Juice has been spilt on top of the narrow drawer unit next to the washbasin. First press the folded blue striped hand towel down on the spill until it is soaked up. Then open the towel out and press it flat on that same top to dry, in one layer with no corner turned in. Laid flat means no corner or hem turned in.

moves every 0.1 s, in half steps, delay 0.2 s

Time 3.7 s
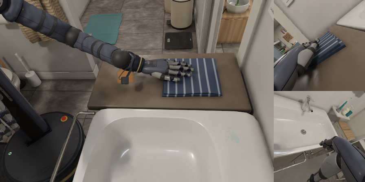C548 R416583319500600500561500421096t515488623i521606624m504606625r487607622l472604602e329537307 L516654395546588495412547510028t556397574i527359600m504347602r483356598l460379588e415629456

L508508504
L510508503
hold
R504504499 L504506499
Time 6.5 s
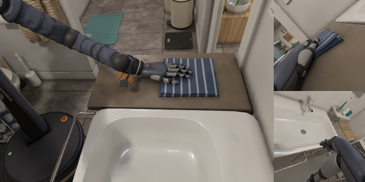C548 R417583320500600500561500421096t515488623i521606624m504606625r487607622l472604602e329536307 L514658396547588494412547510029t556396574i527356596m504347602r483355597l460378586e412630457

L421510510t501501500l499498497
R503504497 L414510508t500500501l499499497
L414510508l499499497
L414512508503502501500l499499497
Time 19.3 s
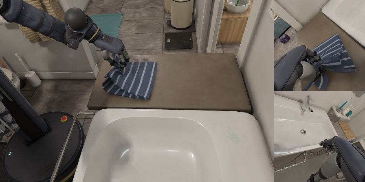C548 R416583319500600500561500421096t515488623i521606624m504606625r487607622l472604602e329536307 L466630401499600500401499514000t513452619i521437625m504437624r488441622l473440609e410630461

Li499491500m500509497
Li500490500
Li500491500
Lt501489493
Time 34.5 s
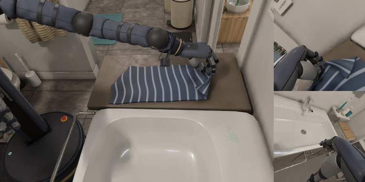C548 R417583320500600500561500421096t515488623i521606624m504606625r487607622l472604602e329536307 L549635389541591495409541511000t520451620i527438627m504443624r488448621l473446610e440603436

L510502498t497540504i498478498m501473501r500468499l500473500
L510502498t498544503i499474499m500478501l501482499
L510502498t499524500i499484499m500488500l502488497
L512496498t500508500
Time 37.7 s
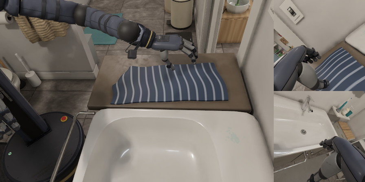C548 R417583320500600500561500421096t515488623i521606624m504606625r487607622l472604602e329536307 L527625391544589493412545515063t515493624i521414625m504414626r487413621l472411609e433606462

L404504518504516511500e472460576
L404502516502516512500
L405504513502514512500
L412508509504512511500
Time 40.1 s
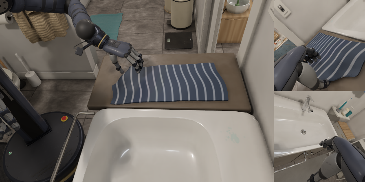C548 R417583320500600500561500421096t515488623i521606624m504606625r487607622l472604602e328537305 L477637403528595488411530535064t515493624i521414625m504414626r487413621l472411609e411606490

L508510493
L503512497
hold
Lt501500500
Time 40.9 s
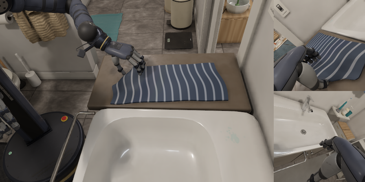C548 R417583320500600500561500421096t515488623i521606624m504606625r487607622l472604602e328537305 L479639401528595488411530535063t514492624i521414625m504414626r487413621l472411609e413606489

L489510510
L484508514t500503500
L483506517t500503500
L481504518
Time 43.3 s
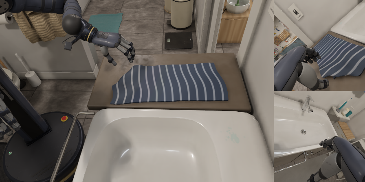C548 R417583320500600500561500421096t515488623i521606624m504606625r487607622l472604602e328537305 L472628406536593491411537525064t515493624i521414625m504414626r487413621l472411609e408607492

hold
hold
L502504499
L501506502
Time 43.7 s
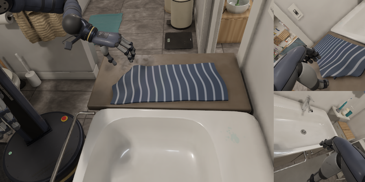C548 R417583320500600500561500421096t515488623i521606624m504606625r487607622l472604602e328537305 L472628407536593491411538525064t515493624i521414625m504414626r487413621l472411609e408607492

hold
L502504499
hold
hold
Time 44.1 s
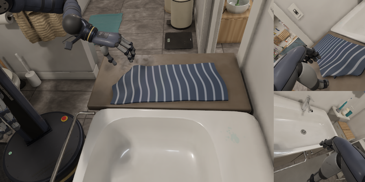C548 R417583320500600500561500421096t515488623i521606624m504606625r487607622l472604602e328537305 L472628407536593491411537525064t515493624i521414625m504414626r487413621l472411609e407607492

L504506494502506506500t500495500i500505500m500505500r500505500l500504500
L509510490505512513500l500509500
L512512487508518516500t500495500i500505500m500505500r500505500l500505500
L513514484509522520500t500495500i500505500m500505500r500505500l500503499
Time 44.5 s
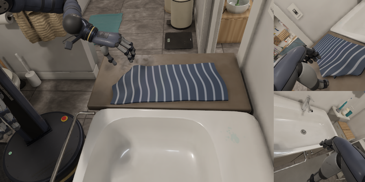C548 R417583320500600500561500421096t515488623i521606624m504606625r487607622l472604602e328537305 L472628407535593491411536527062t515492624i521415625m504414626r487414621l472412610e408606493

L515514482510524522500t500496500r500505500l500501500
L515514482510524522500t500496500m500502499r500503500
L513514483509524520500t501486498i500507499m500504499l500501500
L513514483509522520500t500498500i500502500m500502500
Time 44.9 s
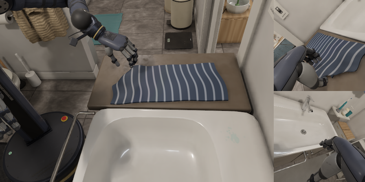C548 R417583320500600500561500421096t515488623i521606624m504606625r487607622l472604602e328537305 L474631404520598493412521542049t515485624i521422625m504421626r487421621l473419609e415598492

L513518484509520520500t500502500i500499500m500501500
L512522485508518516500m500499500
L509522488503512509500m500499500
L504520494e497500503
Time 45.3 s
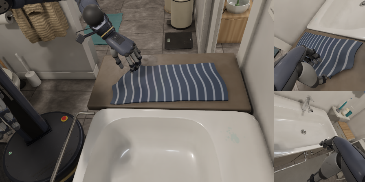C548 R417583320500600500561500421096t515488623i521606624m504606625r487607622l472604602e328537305 L475633402504600498418504557041t515480624i521425625m504424625r487422621l473420609e424588490

L501514497
hold
L502504495
hold
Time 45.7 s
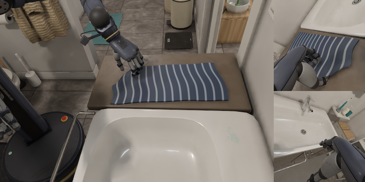C548 R417583320500600500561500421096t515488623i521606624m504606625r487607622l472604602e328537305 L476637401500600500421500562045t515483624i521423625m504423625r487422621l473420609e426584489

hold
L506510498
L508518497
L508522497
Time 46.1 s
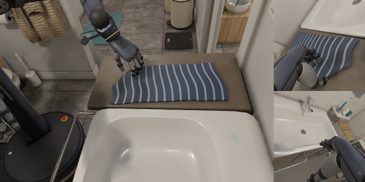C548 R417583320500600500561500421096t515488623i521606624m504606625r487607622l472604602e328537306 L476637401500600500421500561045t515483624i521423625m504423625r487422621l473420609e426584489

L505522496
L503520497
L502518495
L502516495
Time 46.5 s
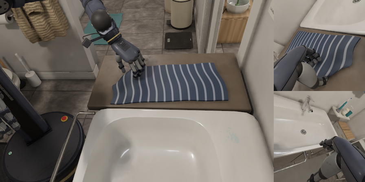C548 R417583320500600500561500421096t515488623i521606624m504606625r487607622l472604602e328537306 L477640401500600500421500561045t515483624i521423625m504423625r487422621l473420609e427584488

L503514497
hold
hold
hold
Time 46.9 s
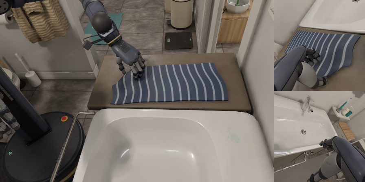C548 R416583320500600500561500421096t515488623i521606624m504606625r487607622l472604602e328537306 L477641401500600500421500561046t515484624i521423625m504423625r487422621l473420609e427584488

Lt500500501i500486500m500487501r500485500l502497500
Li499488501m500485502l501487497
Li500487500m500485501r500485500l501487497
L503514497i500492500m500485500r500487499l499487496
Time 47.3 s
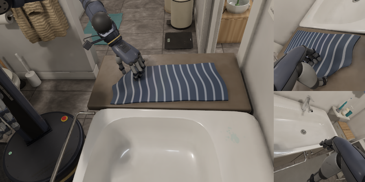C548 R416583320500600500561500421096t515488623i521606624m504606625r487607622l472604602e328537305 L477642401500600500421500561047t515484624i521421625m504421625r487419622l473420609e427584488

Li500492499m500484500r500490499l499491497
Lm500484499r500491499l499493498
Li500495500m500484499r500494500
Lm500485498r500495500l499496498
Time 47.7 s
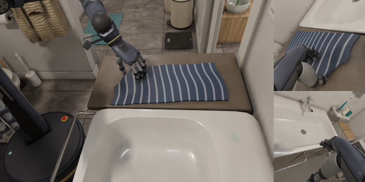C548 R416583320500600500561500421096t515488623i521606624m504606625r487607622l472604602e328537306 L477641401500600500421500561059t514481624i521406626m504409626r487399621l473404605e427584488

Li500497500m500489499r500495500l499494497
Li500494499m500493500r500495499
hold
Li500494498l500499499
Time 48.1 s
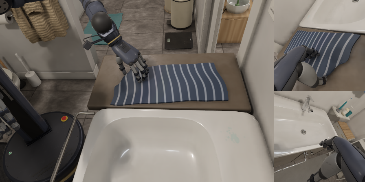C548 R416583320500600500561500421096t515488623i521606624m504606625r487607622l472604602e328537305 L477641401500600500421500561070t514482625i521401625m504393625r487392621l472397603e427584488

Li501494498
hold
hold
hold
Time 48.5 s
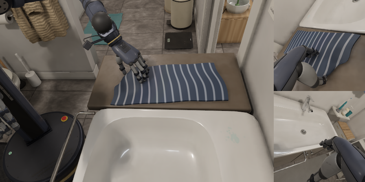C548 R416583320500600500561500421096t515488623i521606624m504606625r487607622l472604602e328537305 L477641401500600500421500561076t514482625i521393624m504389625r487389620l472395602e427583488

L501502497500510500500t501503500i499516503m500513500r500513502l500508504
L501492497497520499500m500517500r500516502l500511505
L504480499497526499500i499517502r500515501l500511505
L504470501497532499500i500512500m500512500r500512500l500513502
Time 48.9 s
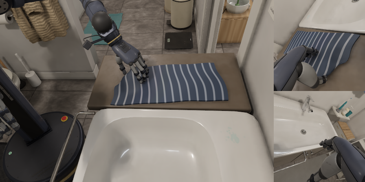C548 R416583320500600500561500421096t515488623i521606624m504606625r487607622l472604602e328537305 L477641401500600500422500562077t514481625i522390623m504389625r487389620l472397603e427583488

L508468505497536497500i500512500m500512500r500511500l500505501
L517476513497536497500i500511500m500512500r500512500l500503500
L526488518497534499500i500505500m500511500r500511500l500503499
L530500523497534499500i500505500m500505500r500505500l500504500
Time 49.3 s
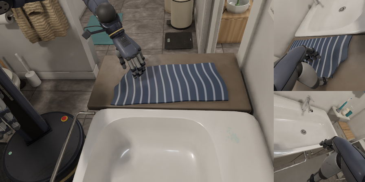C548 R417583320500600500561500421096t515488623i521606624m504606625r487607622l472604602e328537306 L478635402502600498439503579057t515485625i521414625m504411625r487410622l473416610e424585490

L530506523497534499500t500496500m500501500r500503500
L527510522497532499500t501482497i500510499m500503499e498502501
L520514514499520498500t500495500i500503500m500502500e496504501
L514518508t500505500i500498500r500501500e494510502
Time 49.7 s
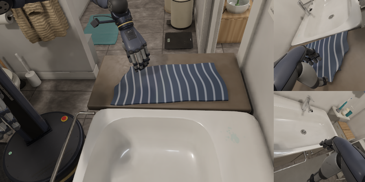C548 R417583320500600500561500421096t515488623i521606624m504606625r487607622l472604602e328537306 L483633407502600495461505592048t515484625i521421625m504420625r487420622l472419609e424586490

L507514502t499511501
Li500497500
hold
hold
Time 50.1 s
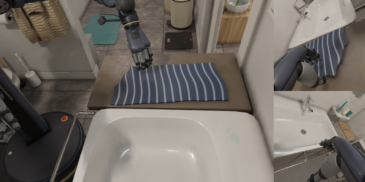C548 R417583320500600500561500421096t515488623i521606624m504606625r487607622l472604602e328537305 L486635409502600495469506595044t515482624i521422625m504422625r487421622l472419610e425585490

L501510497498496501500
L498518501498492501500
L498522501498492501500
L498522501500492500500
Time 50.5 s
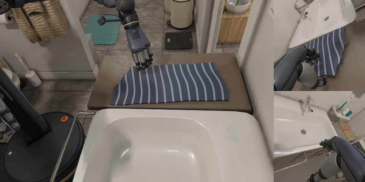C548 R417583320500600500561500421096t515488623i521606624m504606625r487607622l472604602e328537305 L485636410502600494468506595047t515484624i521422625m504422625r487421622l472419610e424585490

L499522498
L501520497
L503518497
L503518497
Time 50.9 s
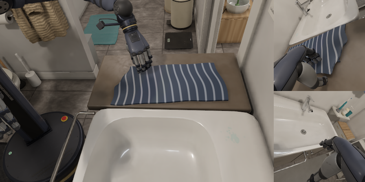C548 R417583320500600500561500421096t515488623i521606624m504606625r487607622l472604602e328537305 L485639410502600494463507593047t515484624i521422625m504422625r487421622l472419610e423587491

L503514497
L503512497
hold
Lm499499500
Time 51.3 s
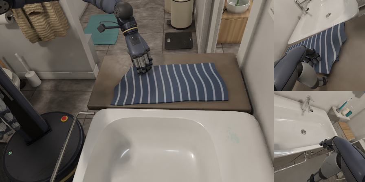C548 R417583320500600500561500421096t515488623i521606624m504606625r487607622l472604602e328537305 L485642410503600494463507593047t515484624i521422625m504422625r487421622l472419610e423588491

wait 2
Lt500498500i500502500m500502500r500503500l500501500
Lt500495500i500505500m500505500r500505500l500503500
Lr500505500
Li500505500m500505500r500505500l500503500
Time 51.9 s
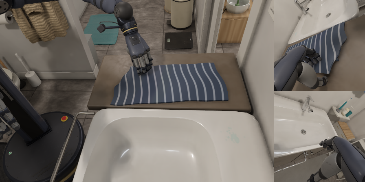C548 R417583320500600500561500421096t515488623i521606624m504606625r487607622l472604602e328537305 L485642410503600494463507593047t515485624i521422625m504422625r487422622l472419610e423588490

Lt500496500i500505500m500505500r500505500l500504500
Lt500496500i500505500m500505500r500505500
Lt500496500i500505500m500505500r500505500l500504500
L502512499t500495500i500505500m500505500r500505500l500504500
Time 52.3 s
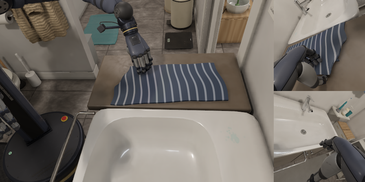C548 R417583320500600500561500421096t515488623i521606624m504606625r487607622l472604602e328537305 L485642410503600494463507593039t515481624i521427625m504427625r487428622l472423610e423588490

Lt500495500i500505500m500505500r500505500l500504500
Lt500495500i500505500m500505500r500506500l500504500
Lt500495500i500506500m500506500r500506500l500505500
Lt500494500i500506500m500506500r500506500l500505500
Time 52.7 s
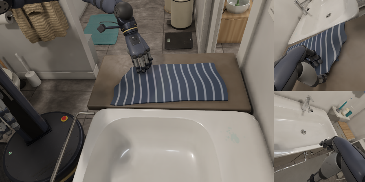C548 R416583320500600500561500421096t515488623i521606624m504606625r487607622l472604602e328537305 L485642410503600493463507593030t515477625i521432626m504432626r487435622l472429610e423588491

L502514499t500494500i500507500m500506500r500506500l500506500
Lt500494499i500507499m500507499r500506500l500506500
Lt501493499i500508499m500507499r500506500l500506500
Lt501493499i500504499m501507499r500506500l500506500
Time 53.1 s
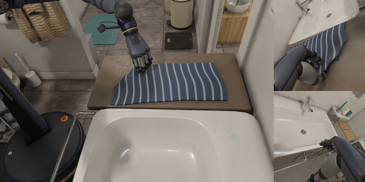C548 R416583320500600500561500421096t515488623i521606624m504606625r487607622l472604602e328537305 L485642410503600493463508593022t514473625i521436626m504437626r487442622l472434610e423588490

Li500503499m501506500r500506500l501506500
L500514500t502499500m500506500r500506500l501506500
Lm500506499l500506500
Lt502495499i500504499m500502499r500498499l500503499
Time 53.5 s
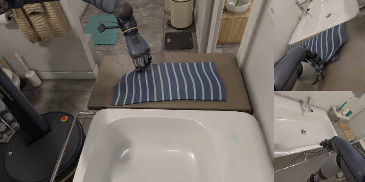C548 R416583320500600500561500421096t515488623i521606624m504606625r487607622l472604602e328537305 L485642410503600493463508593014t513470625i521438626m504443626r487450622l472443610e423588490

L501514502t503480494i499511497m500505497
Lt504468487i499517493m501508495
Lt505465483i499520491m501510495
Lt504470485i499519492l500501500
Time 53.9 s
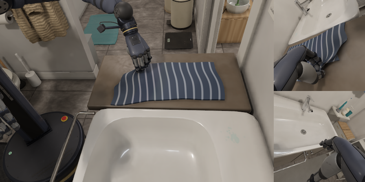C548 R417583320500600500561500421096t515488623i521606624m504606625r487607622l472604602e328537305 L485642410503600493463507593003t515463623i521441625m504447625r487450621l473447609e423588491

Lr500501500
Li499519492m500510496
Lt504470485r500502500l500502500
Li499520492
L504504499500500500500m501511495
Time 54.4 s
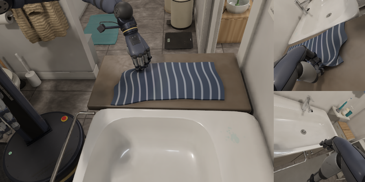C548 R417583320500600500561500421096t515488623i521606624m504606625r487607622l472604602e328537306 L485642410503600493463507593000t515460622i520443625m504447625r487450621l472448609e423588491

L503500497501500502500t504470484r500501500
L501494496501500504500t505469484i502520492l500501500
L498478494503500503500
L498462494m501511495r500501500
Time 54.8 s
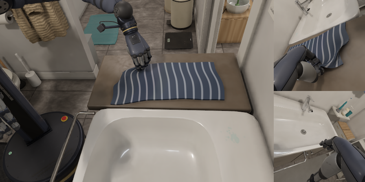C548 R417583320500600500561500421096t515488623i521606624m504606625r487607622l472604602e328537305 L485641410503600493463507593000t515460623i516444625m504447625r487451621l472449609e423588491

L498456494503500503500t502470484i496520491r500502500l500501500
L499454496503500503500
L501462496t502473485i493522490m500503499
L501474496503500501500i492521491
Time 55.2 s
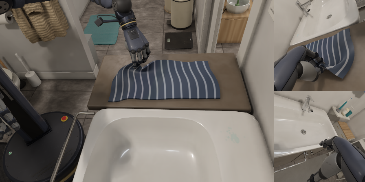C548 R417583320500600500561500421096t515488623i521606624m504606625r487607622l472604602e328537305 L484634410501600495462505593000t518455622i526443626m505457621r487452621l472450609e423586491

L501486496
Li496523490
Li501527489
hold
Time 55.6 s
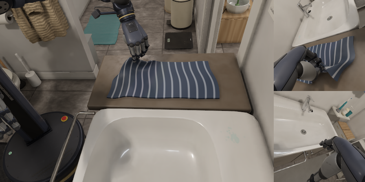C548 R417583320500600500561500421096t515488623i521606624m504606625r487607622l472604602e328537305 L483627409501600497462503593000t516453621i518440627m505458621r487453621l472451609e424585490

hold
Lt502475486
hold
hold
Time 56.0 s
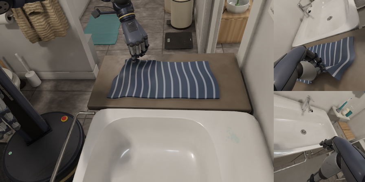C548 R417583320500600500561500421096t515488623i521606624m504606625r487607622l472604602e328537306 L483627409501600497462503593000t518453621i523439627m505459620r487453621l472451609e424585490

hold
hold
hold
hold
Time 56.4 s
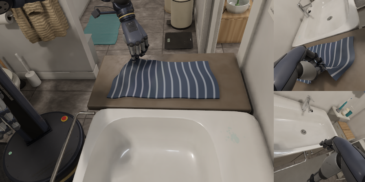C548 R417583320500600500561500421096t515488623i521606624m504606625r487607622l472604602e328537306 L483627409501600497462503593000t517452621i523439628m505460620r487453621l472451609e424585490

hold
hold
hold
hold
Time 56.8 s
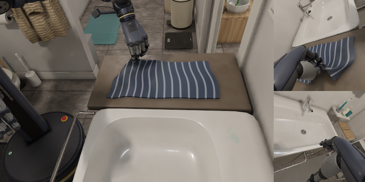C548 R417583320500600500561500421096t515488623i521606624m504606625r487607622l472604602e328537305 L483627409501600497462503593000t517452621i523439628m505460620r487453621l472451609e424585490

hold
hold
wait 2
L496506506496502499500
L488508513490502495500
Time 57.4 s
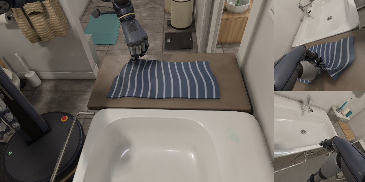C548 R417583320500600500561500421096t515488623i521606624m504606625r487607622l472604602e328537305 L483627409501600497462503593000t517452621i523439628m505460620r487453621l472451609e424585490

L480510522485500495500
L477510525483500494500e434558528
L477516525482500492500
L479520525482500492500
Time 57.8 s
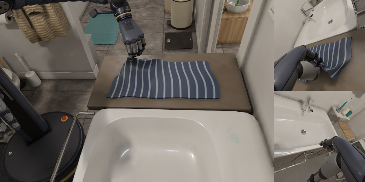C548 R417583320500600500561500421096t515488623i521606624m504606625r487607622l472604602e328537305 L480628413504599489463512592000t517452621i523439628m505460620r487453621l472451609e418592493

L480524522485500495500
L483526519487500494500
L487530516488500496500
L491530512489500498500t503476486
